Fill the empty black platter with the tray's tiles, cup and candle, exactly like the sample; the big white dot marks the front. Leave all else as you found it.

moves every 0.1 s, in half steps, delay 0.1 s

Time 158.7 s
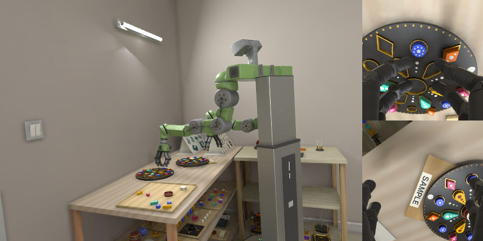C504 R556596742500600500421500439126t518426647i518574647m482574647r482426647e618553700 L458610689487597481583500444031t518524646i518476647m482478646r482522646e527544653

L501488400498506502500t500499500i500501500
L502490384496506501500
L502492375494508501500
L502494375494508503500
L504494375496508503500
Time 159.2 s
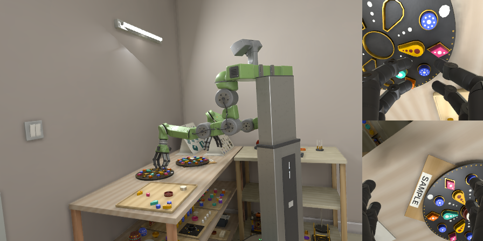C504 R556596741500600500421500439126t518426647i518574647m482574647r482426647e618553700 L458608658484597480579501439029t518523646i518477647m482477646r482522646e538550636

L506494375496508501500
L508494374494506501500
L510496374494506503500
L513498375494508503500
L515498375496508503500
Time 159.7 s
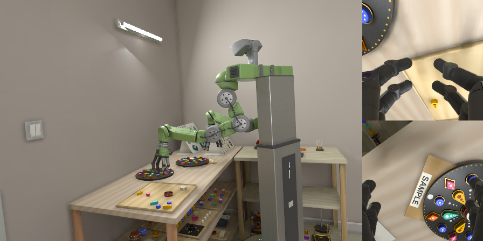C504 R556596741500600500421500439126t518426647i518574647m482574647r482426647e618553700 L460607623480596479574500433029t518523646i518477647m482477646r482522646e548554624

L517498375496508503500
L517500377494508503500
L521502376494508503500
L523504377496506503500
L525506377496506503500
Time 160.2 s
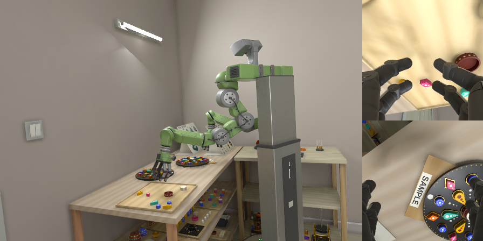C504 R556596741500600500421500439126t518426647i518574647m482574647r482426647e618553700 L465607589476595478569501427029t518523646i518477647m482477646r482522646e555557618

L525510377494508503500
L527512377494508503500
L529512376496508503500
L528514383496506503500
L525516395496506503500
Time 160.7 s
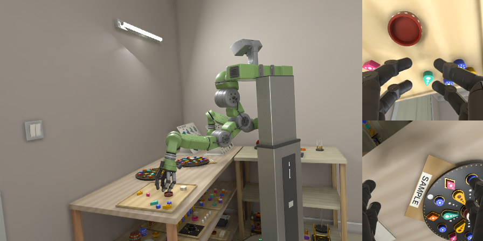C504 R556596741500600500421500439126t518426647i518574647m482574647r482426647e618553700 L472611555472593478563501422029t518523646i518477647m482477646r482522646e554560611

L521516417496506503500
L517518440
L511514463
L505506485498500500500
hold
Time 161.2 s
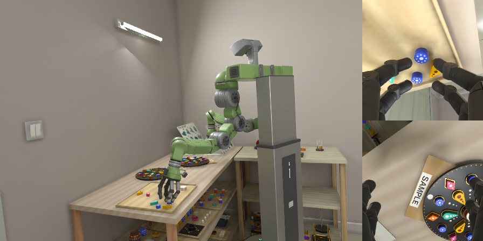C504 R556596741500600500421500439126t518426647i518574647m482574647r482426647e618553700 L476615540470593478561500421029t518523646i518477647m482477646r482522646e552561606

hold
hold
hold
L500498502
hold
hold
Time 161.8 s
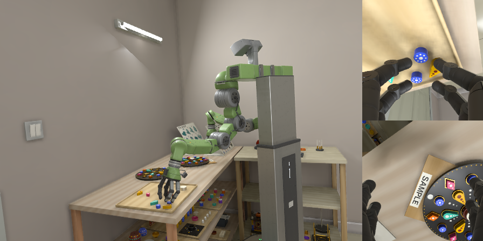C504 R556596741500600500421500439126t518426647i518574647m482574647r482426647e618553700 L475615541470593477561500421029t518523646i518477647m482477646r482522646e552561606

hold
L502512502t500496500i500505500m500504500r500496500
L501522504500500502500
L500516502t500496500i500505500
L502504500t500496500i500504500m500504500r500496500
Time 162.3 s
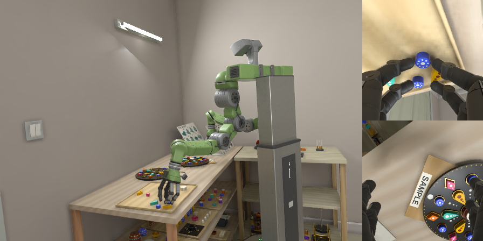C504 R556596741500600500421500439126t518426647i518574647m482574647r482426647e618553700 L475618541470593477561500421021t518519646i518482647m482480646r482519646e552562606

Lm500504500
Lt500495498i500509497m500508498r500492498
Lt500484493i500526488m500523490r500477490
L502496500t500475487i500537478m500532481r500467481
L502486500t500479489i500531483m500523487r500477487
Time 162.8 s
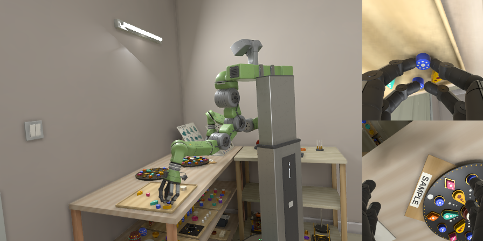C504 R556596741500600500421500439126t518426647i518574647m482574647r482426647e618553700 L475618541470593477561500421016t518516646i518485646m482494642r482505642e552562606

L503472504t500479491i500529486m500516492r500485492
L498466519500502500500t500482492i500526488m500512494r500488494
L491466540500504500500t500483493i500525489m500511495r500489495
L484474566500504500500t500484494i500523490m500510496r500490496
L479484590500506500500t500485495i500522491m500509497r500491497
